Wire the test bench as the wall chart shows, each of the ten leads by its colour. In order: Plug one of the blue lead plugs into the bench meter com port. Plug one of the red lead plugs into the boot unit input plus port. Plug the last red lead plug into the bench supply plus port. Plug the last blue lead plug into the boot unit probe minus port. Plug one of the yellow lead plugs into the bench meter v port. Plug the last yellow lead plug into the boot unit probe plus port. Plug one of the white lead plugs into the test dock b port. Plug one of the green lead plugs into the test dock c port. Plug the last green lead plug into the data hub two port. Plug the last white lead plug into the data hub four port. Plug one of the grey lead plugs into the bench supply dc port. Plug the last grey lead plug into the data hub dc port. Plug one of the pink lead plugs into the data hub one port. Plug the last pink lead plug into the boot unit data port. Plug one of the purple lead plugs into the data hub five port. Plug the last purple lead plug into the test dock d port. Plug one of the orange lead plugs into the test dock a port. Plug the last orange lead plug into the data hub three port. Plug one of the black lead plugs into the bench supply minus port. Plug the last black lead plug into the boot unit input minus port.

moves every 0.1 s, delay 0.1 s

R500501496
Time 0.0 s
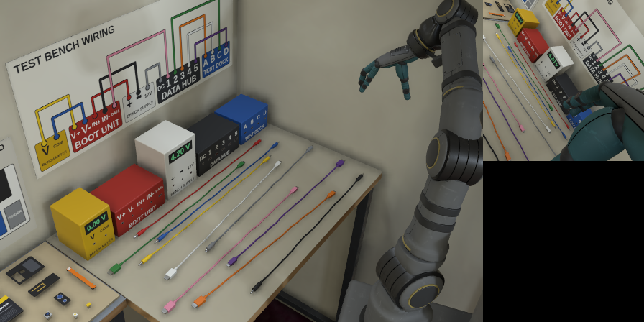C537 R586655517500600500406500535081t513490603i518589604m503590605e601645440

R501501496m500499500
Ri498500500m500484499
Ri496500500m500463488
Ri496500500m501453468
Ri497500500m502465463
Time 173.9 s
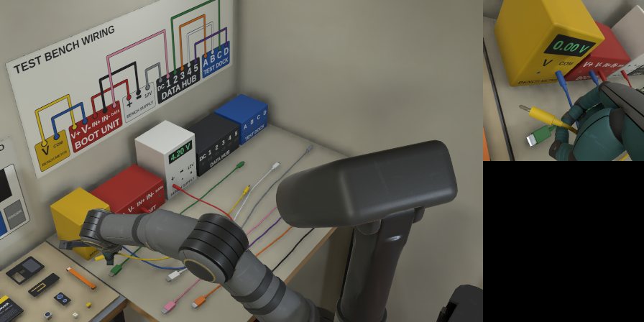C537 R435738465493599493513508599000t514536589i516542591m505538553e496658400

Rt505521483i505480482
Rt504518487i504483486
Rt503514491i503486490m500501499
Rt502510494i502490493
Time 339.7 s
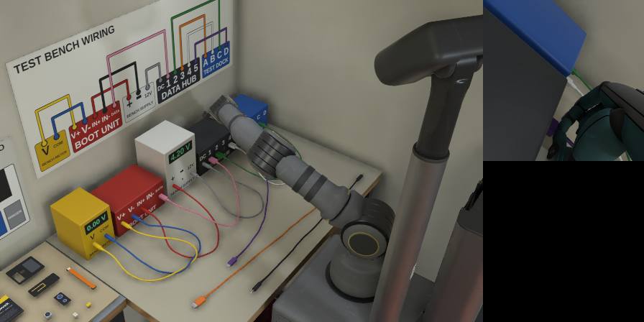C537 R510743587497600506568498574000t515533591i516544592m506538553e523679491

hold
Rt504522484i505480483
Rt503519486i504482485
Rt503517489i504484488m500500501
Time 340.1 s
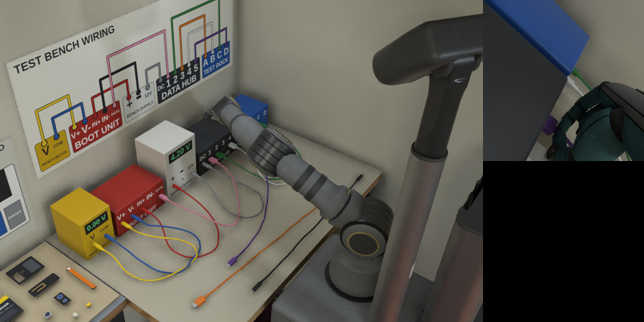C537 R510743587497600506565497576000t515533591i516544592m506538553e523679491

Rt502514491i503486490
R501500500499500499500t502513493i503488492m500499502
Rt501509494i502492494m500499502
Rt500502498i500501498m500500503
R501500500500500500500t500497499i499507499m499500506
Rt500496499i499507500
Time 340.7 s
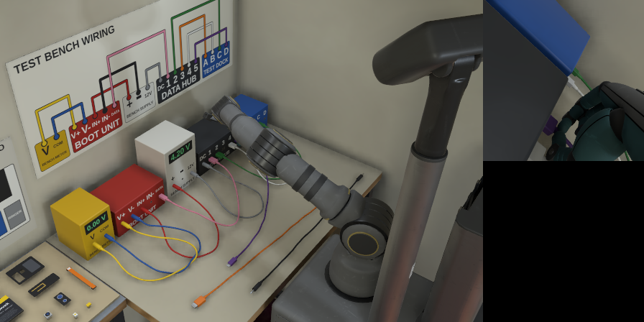C537 R510743587497600505565497576000t515532591i516545591m506537556e523679491

R501499500t500495500i499506501m500500504
Rt500495501i500503501m500500503
Ri500501500
Ri500499500
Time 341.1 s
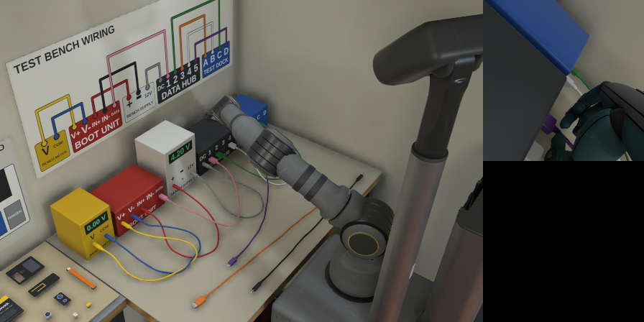C537 R510743587497600506565498576005t515527590i515552592m505537562e523679491

R501498500i500499500
R502494499
R504485496500499500500
R505476489500497500500t500502500
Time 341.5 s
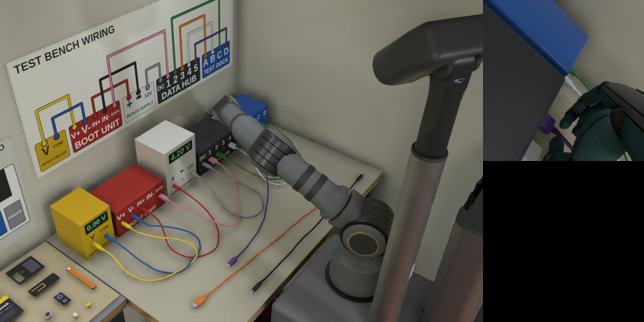C537 R511742587497600506565497576006t515526591i515551592m505537562e523678491

R500472471500490500500
R494473451499482500500e512458449
R487477432499474500500
R484482420498469500500
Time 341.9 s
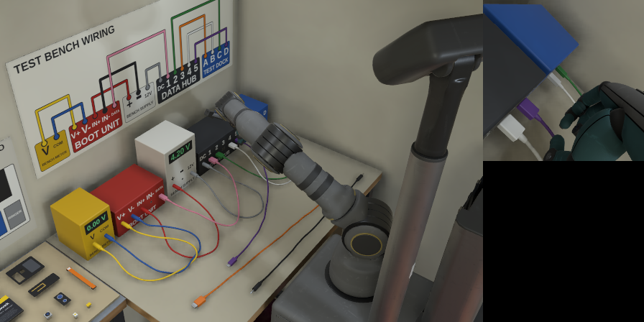C537 R510734578496600506556497583004t515527591i515551592m505537562e525670483

R481486414498466500500
R480490411497465500500
R479494411497464500500
R478497410497464500500
